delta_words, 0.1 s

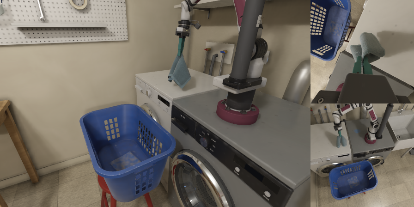R 145 143 978, -10 99 -6, 65 11 76, 4. Camera 1219, 0 43 90, 100 0 0

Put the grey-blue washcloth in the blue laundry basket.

R left 29 up 16 near 42 tipnear 1 ccw 8 tipleft 3 close 3
